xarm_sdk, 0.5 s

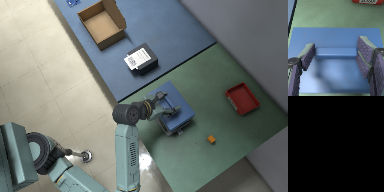R 749 -19 150, 73 9 -68, 12 -99 -1, 69. Base. Camera 583 -269 992, 9 36 -93, 90 -43 -8
arm.set_servo_cartesian([749.5, -19.3, 150.4, -179.5, -47.3, 6.3])
arm.set_gripper_position(489)
base.move(0.0, 0.0, 0.0)

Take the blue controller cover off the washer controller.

arm.set_servo_cartesian([853.7, 33.9, 158.1, -179.7, -47.5, 6.3])
arm.set_gripper_position(410)
